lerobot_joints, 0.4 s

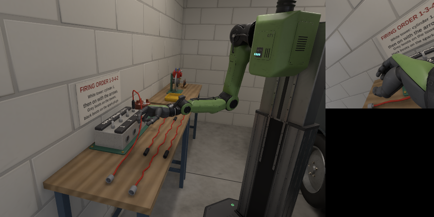R joints -5 8 101 -15 77, 570 -177 188, 76 55 -34, 63 -75 19, 29, tips 16 25 124, 23 69 126, 6 68 126, -10 40 66. Torso joints 797. Base. Camera 843 577 516, -41 -86 -32, -91 42 3
{"j1.pos": -5.2, "j2.pos": 7.7, "j3.pos": 100.9, "j4.pos": -14.9, "j5.pos": 76.7, "grip.pos": 30, "thumb_x.pos": 15.5, "thumb_y.pos": 24.8, "thumb_z.pos": 124.5, "index_x.pos": 23.1, "index_y.pos": 68.8, "index_z.pos": 125.8, "middle_x.pos": 6.0, "middle_y.pos": 68.3, "middle_z.pos": 125.9, "ring_x.pos": -10.1, "ring_y.pos": 40.2, "ring_z.pos": 66.2, "t1.pos": 797.4, "forward.pos": 0.0, "left.pos": 0.0, "turn_left.pos": 0.0}

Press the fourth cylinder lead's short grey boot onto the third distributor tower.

{"j1.pos": -5.2, "j2.pos": 7.8, "j3.pos": 102.0, "j4.pos": -16.0, "j5.pos": 76.8, "grip.pos": 30, "thumb_x.pos": 15.5, "thumb_y.pos": 24.2, "thumb_z.pos": 124.5, "index_x.pos": 23.1, "index_y.pos": 68.8, "index_z.pos": 125.8, "middle_x.pos": 5.6, "middle_y.pos": 68.6, "middle_z.pos": 125.9, "ring_x.pos": -10.1, "ring_y.pos": 40.3, "ring_z.pos": 65.7, "t1.pos": 753.7, "forward.pos": 0.0, "left.pos": 0.0, "turn_left.pos": 0.0}
